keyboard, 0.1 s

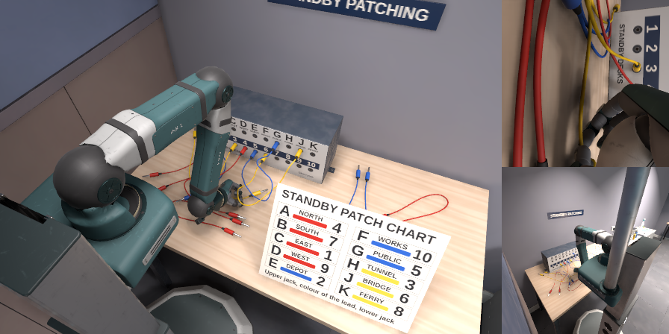R -69 962 682, 66 74 10, -11 -4 99, 0, tips 18 35 105, 20 50 106, 6 43 71. Base. Camera 963, -3 76 65, 100 5 0

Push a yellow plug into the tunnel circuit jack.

> thumb 0 2 0 index 1 -1 -1
